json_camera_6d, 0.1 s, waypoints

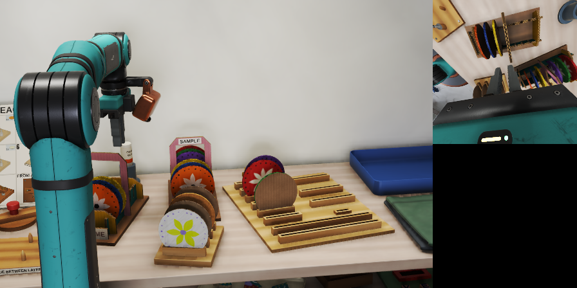R -240 -10 1607, 4 95 32, 17 -32 93, 14. Camera 716, -3 -95 -32
{"arm": {"position": [-0.240, -0.010, 1.607], "rotation": [-0.985, -0.021, 0.172, 0.170, -0.322, 0.931], "gripper": 0.014}}

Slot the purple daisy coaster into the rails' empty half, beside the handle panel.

{"arm": {"position": [-0.111, -0.026, 1.646], "rotation": [-0.999, 0.015, 0.051, 0.043, -0.318, 0.947], "gripper": 0.022}}
